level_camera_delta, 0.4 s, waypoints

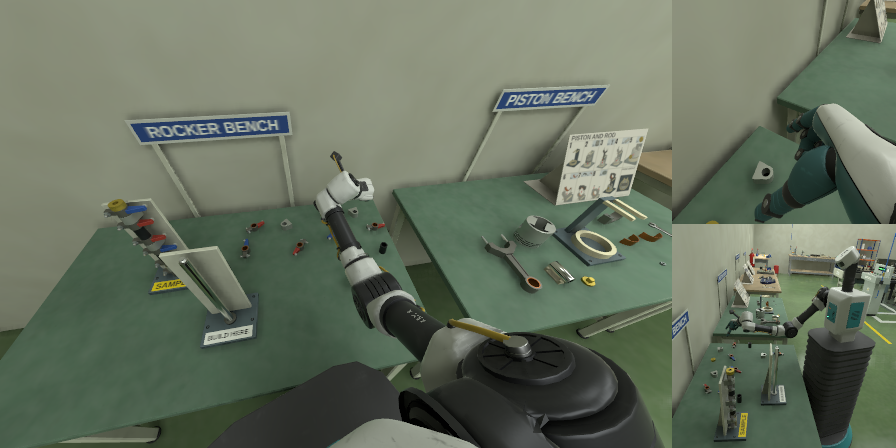R 78 520 670, -21 80 56, 91 -4 41, 66, tips 15 -8 124, 15 101 125, 6 43 74, -10 41 66, -22 39 59. Base. Head -26 44. Camera 703, 1 72 70, 100 -2 0

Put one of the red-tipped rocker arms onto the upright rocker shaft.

R599614477496523503499t500500500i500500500m500501500r500500500l500500500 B500500500 E501500
